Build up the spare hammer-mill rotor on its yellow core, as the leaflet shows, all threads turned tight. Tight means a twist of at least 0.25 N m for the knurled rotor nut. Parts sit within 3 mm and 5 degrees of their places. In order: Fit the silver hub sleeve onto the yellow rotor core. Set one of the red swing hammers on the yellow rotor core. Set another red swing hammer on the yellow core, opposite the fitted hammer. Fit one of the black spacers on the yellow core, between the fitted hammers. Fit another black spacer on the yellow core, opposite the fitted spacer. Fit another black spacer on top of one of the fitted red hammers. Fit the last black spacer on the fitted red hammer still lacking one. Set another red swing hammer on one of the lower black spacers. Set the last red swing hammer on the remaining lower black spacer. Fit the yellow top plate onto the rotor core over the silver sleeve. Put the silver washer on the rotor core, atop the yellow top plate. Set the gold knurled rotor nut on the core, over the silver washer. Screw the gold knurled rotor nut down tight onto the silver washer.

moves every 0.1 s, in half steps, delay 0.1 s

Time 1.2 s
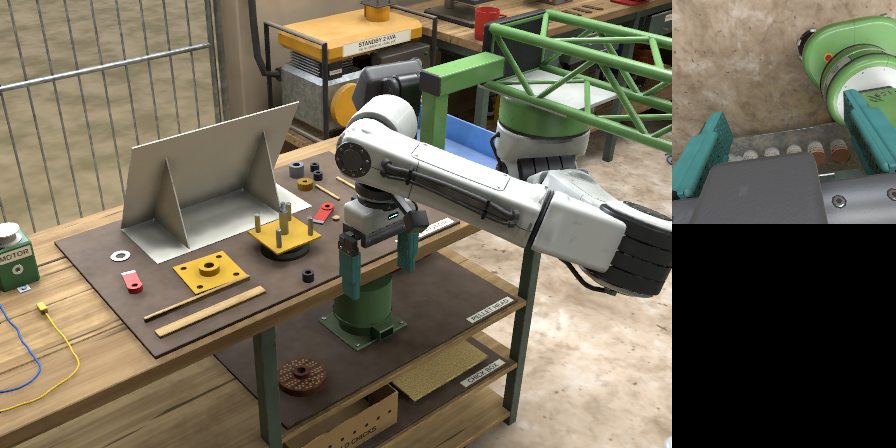C529 R514648473500600500579500562094e584611434

hold
R500496500
R500488500e500488500
R500476500e500474500
R500464500e500462500
R500454500e500458500
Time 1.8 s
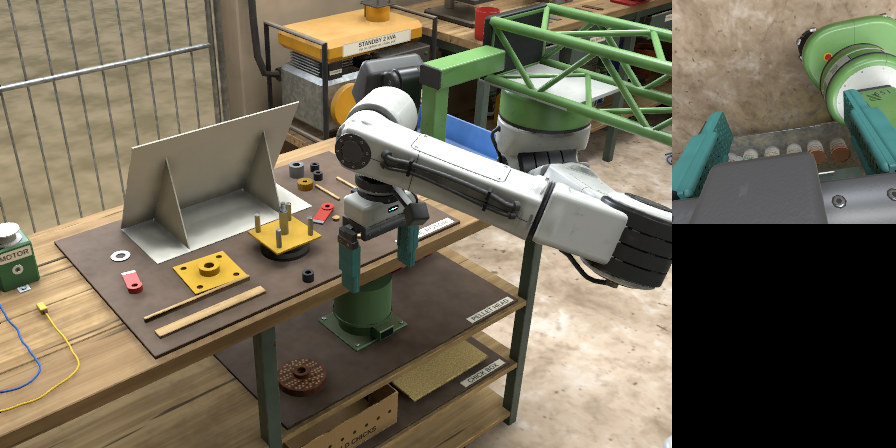C529 R514644473500600500579500562094e584606434

R500446500e500454502
R500454500e500460500
R500460500e500462500
R500464500e500464500
R502464500e500464500
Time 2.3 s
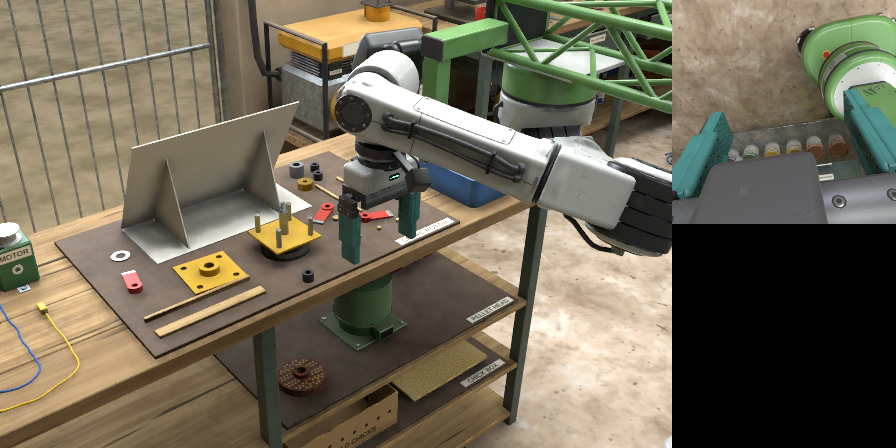C529 R514633473500600500579500562094e584597434

R500460500e500460500
R500460500e500460500
R500462500e500462500
R500462500e500464500
R500462500e500464500
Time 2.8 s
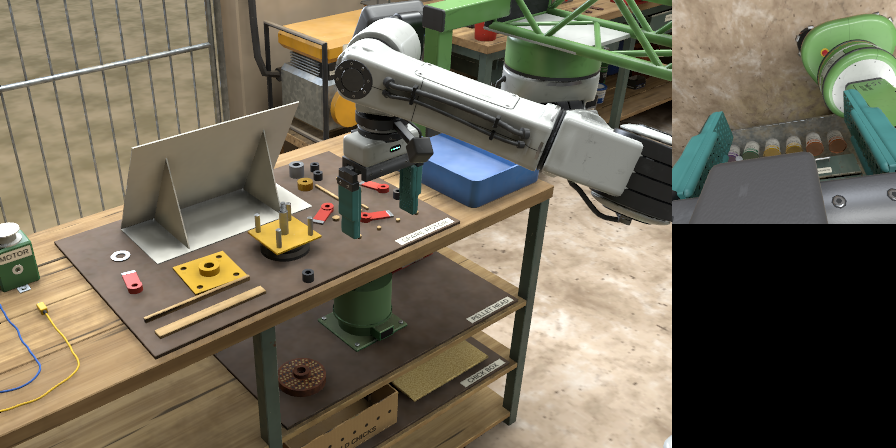C529 R514623473500600500579500562094e584587434

R500464500e500464500
R500464500e500462500
R502462500e500462500
R502460500e500462500
R500462500e500462500
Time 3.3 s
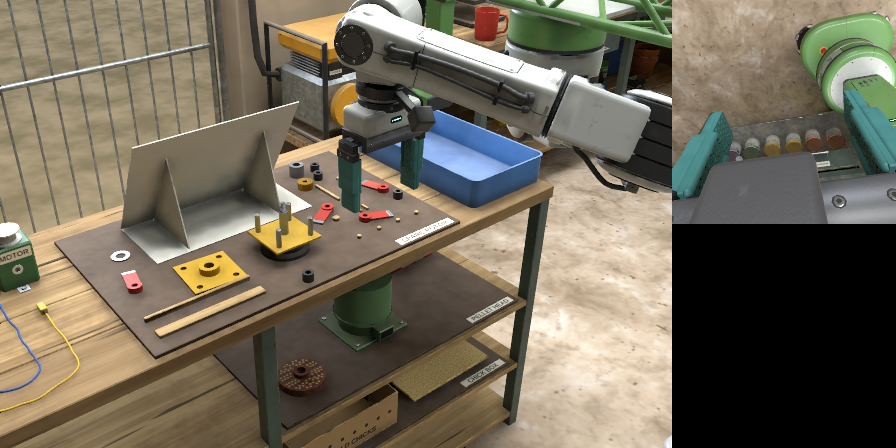C529 R514613473500600500579500562094e584577434

R500464500e500462500
R500464500e500462500
R500470500e500466498
R500482500e502476498
hold
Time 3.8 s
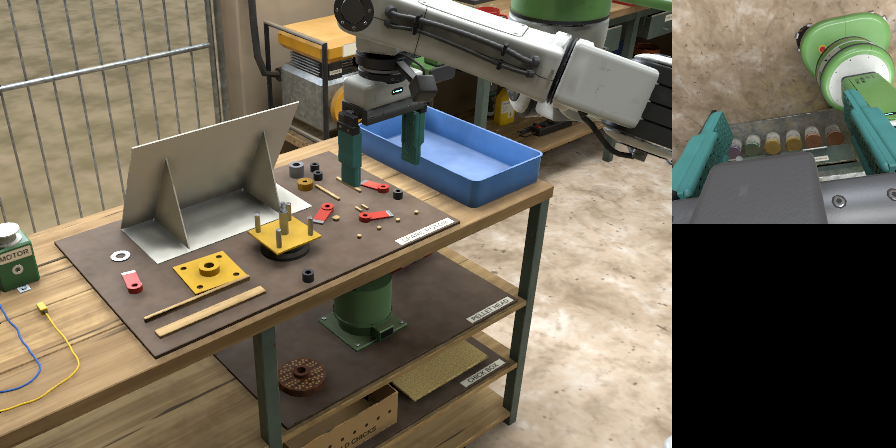C529 R514604473500600500579500562094e584568434

hold
hold
hold
hold
B501499500
B504496500
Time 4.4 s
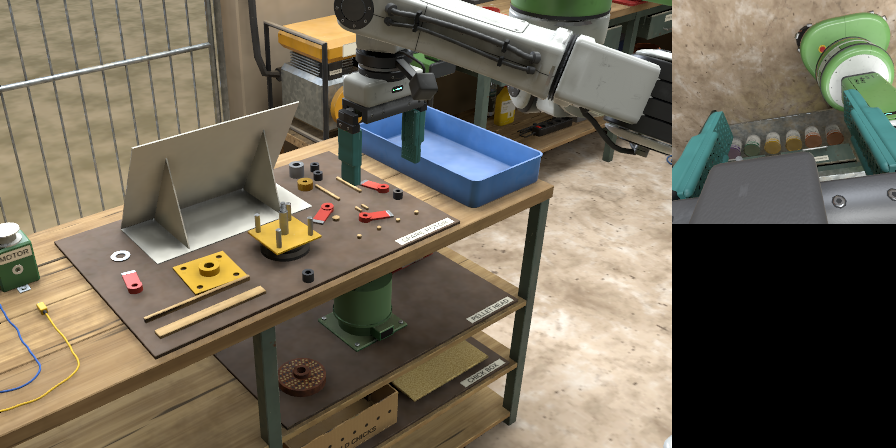C529 R514604473500600500579500562094e584566434

B510491500
B517485500
B523480500
B528475500
B532471500
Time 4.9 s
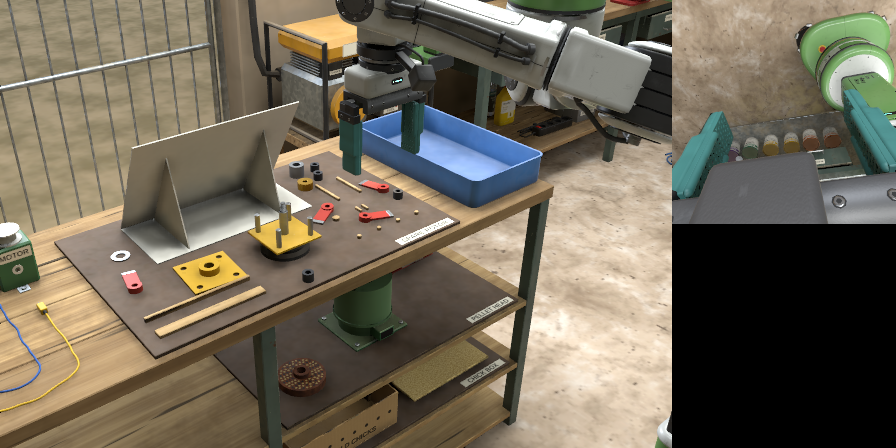C529 R515604482500600500579500562094e585566443

B536467500
B540464500
B543462500
B545460500
B546459500
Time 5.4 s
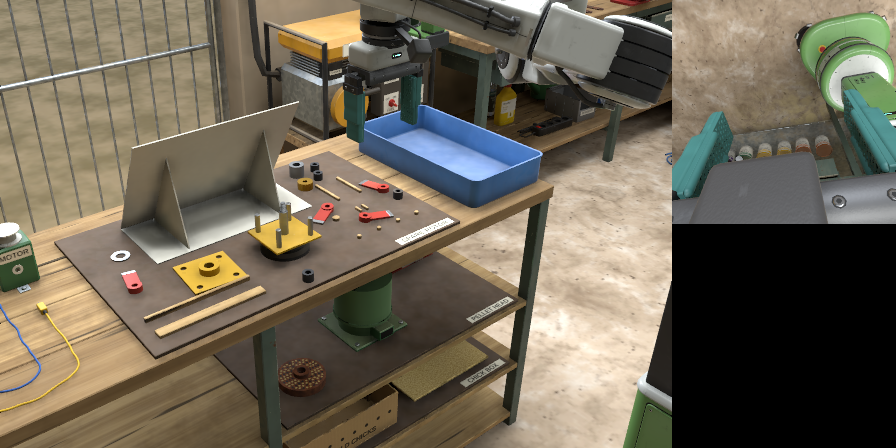C529 R517604510500600500579500562094e586566471

B546459499
B546459499
B544460500
B542462500
B539465500
